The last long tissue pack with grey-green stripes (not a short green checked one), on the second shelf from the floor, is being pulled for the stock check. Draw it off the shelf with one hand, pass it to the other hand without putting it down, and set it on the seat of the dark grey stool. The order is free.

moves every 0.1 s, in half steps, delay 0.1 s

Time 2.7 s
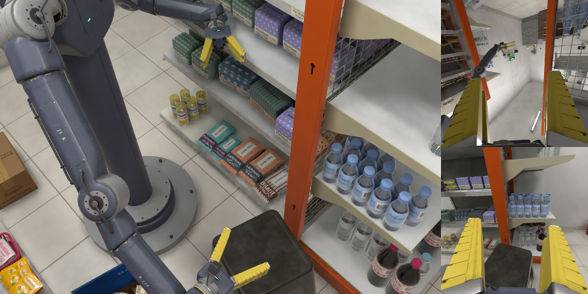C554 R498799384567507574572516432110e413746394 L484785548514507401599500514110e395774637

hold
L498498500500498502500
L495496497499496504500
L491490494496492509500
L488484491495486515500
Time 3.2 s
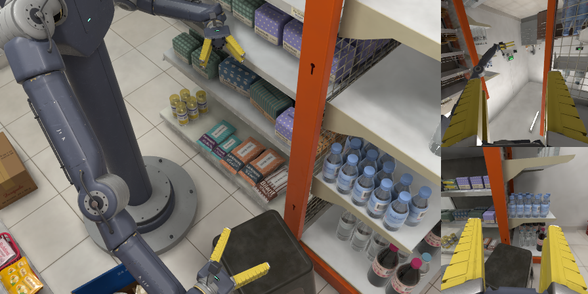C554 R498799384567507574572516432110e413746394 L483784548516506402599503517110e392774636

L484482490491482521500
L484484490489480522500
L488488491487478524500
L491492494485478523500
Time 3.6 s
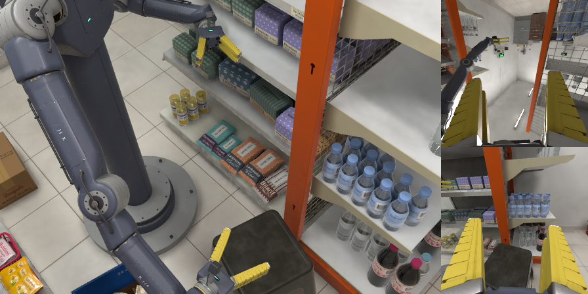C554 R498799384567507574572516432110e413746394 L480780546529503404593520529110e382774634

L494500499485478523500e448506468
L500506502485478523500e451506464
L502512502485478523500
L503516503485478523500
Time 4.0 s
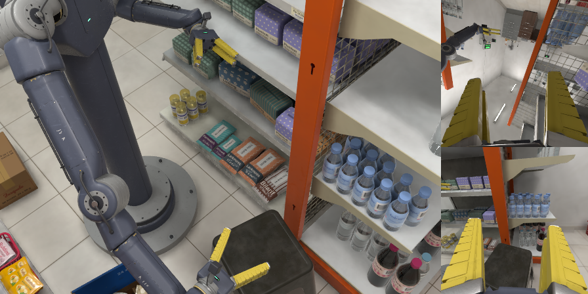C554 R498799384567507574572515432110e413746394 L479781546543499410583539540110e372775628

L503524503487480524500
L505528505486480526500
L505532505486480526500
L505536505484480525500
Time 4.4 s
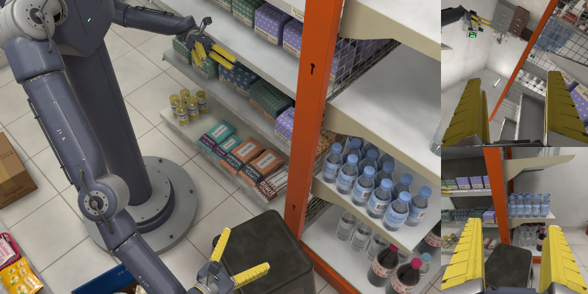C554 R498799384567507574572515432110e413746394 L480787547556500417568557546110e366775622

L505538503484480525500e472504461
L505540503486480526500e474504461
L503542503486480526500
L503544503486480526500
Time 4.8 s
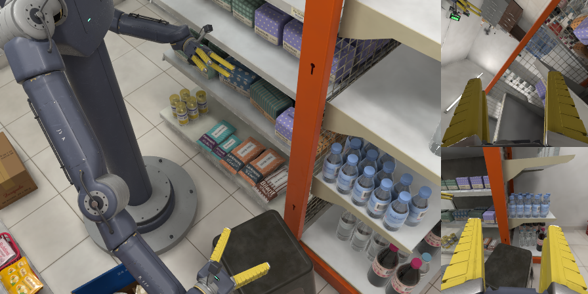C554 R498799384567507574572515432110e413746394 L481795548567502426550573547110e361776615

L503544503486480526500
L505544503486480526500
L505544503486480526500
L505542503486482526500
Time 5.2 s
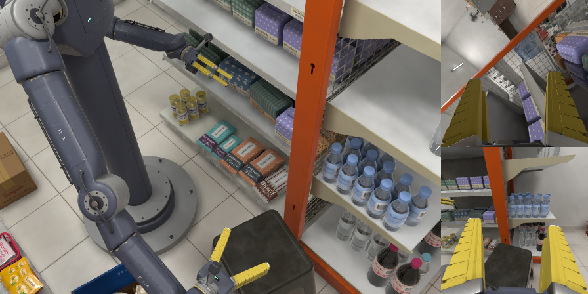C554 R498799384567507574572516432110e413746394 L482804548576508435529585544110e358776610

L503542503486480526500
L505542505487480524500e492502480
L505540505487478524500
L508538508487478524500e503502503
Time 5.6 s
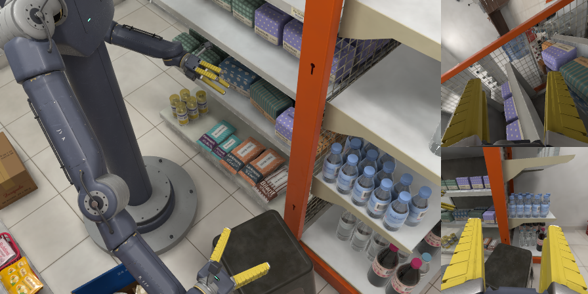C554 R498799384567507574572516432110e413746394 L483813549582516445507592537110e357776606

L508540510487476524500e515500524
L510540512485474523500e526502539
L512542513487472524500e531502538
L513544515489472524500e531504527
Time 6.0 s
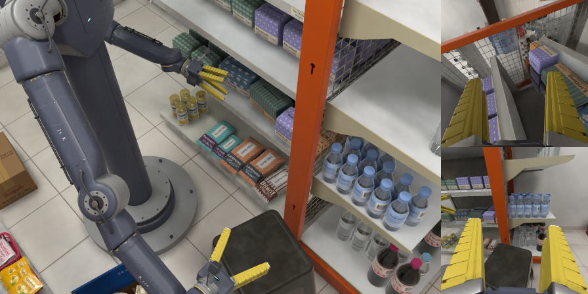C554 R498799384567507574572515432110e413746394 L486821551587525458486595527110e361777611

L515540518489472524500e528506514
L516538520487470524500e527508506
L518538522489470522500e527510498
L520536523491468521500e527510490
